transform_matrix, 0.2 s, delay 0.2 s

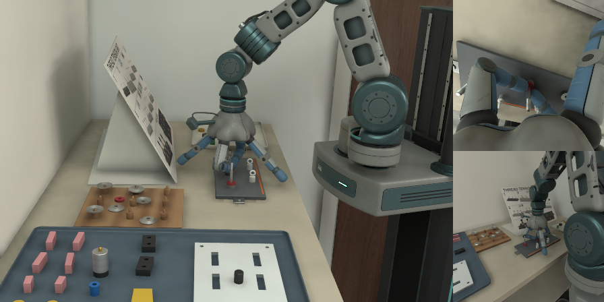R 398 -43 7, 0 0 -100, -68 -73 0, 10, tips 0 -15 128, 126 0 137, 0 14 128, -129 0 133. Base. Camera 873 1170 504, -34 -89 -32, -94 34 4
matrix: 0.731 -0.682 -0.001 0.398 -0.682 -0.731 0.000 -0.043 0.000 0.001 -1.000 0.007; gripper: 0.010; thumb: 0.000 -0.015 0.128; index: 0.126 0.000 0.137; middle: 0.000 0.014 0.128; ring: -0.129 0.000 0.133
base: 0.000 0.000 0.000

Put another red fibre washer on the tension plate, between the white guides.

matrix: 0.731 -0.682 -0.001 0.398 -0.682 -0.731 0.000 -0.043 -0.001 0.001 -1.000 0.008; gripper: 0.021; thumb: 0.000 -0.023 0.128; index: 0.126 0.000 0.136; middle: 0.000 0.023 0.128; ring: -0.128 0.000 0.135
